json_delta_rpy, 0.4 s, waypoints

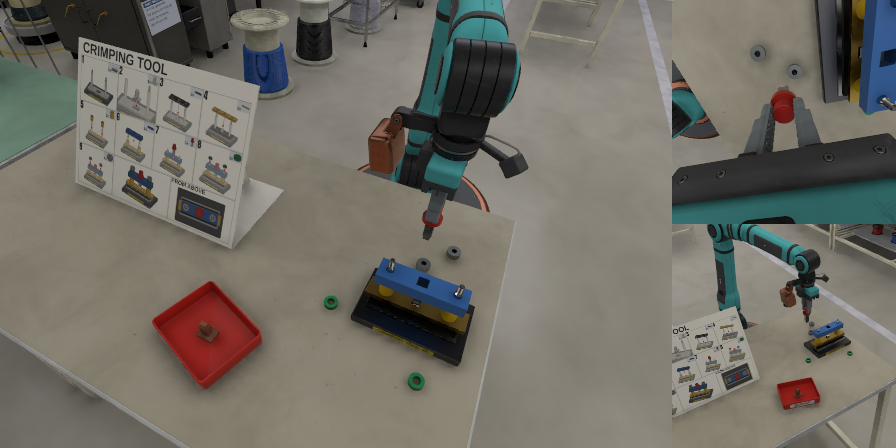R 615 161 133, -1 0 -100, 100 5 -1, 23. Base. Camera 1091 219 564, -61 -31 -73, -48 88 3

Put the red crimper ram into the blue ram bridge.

{"arm": {"position": {"x": 109.5, "y": 26.2, "z": 52.1}, "rotation": {"roll": 0.1, "pitch": -0.1, "yaw": 0.0}, "grip": 0.00}, "base": {"forward": 0.1, "left": 0.2, "turn_left": 0.0}}
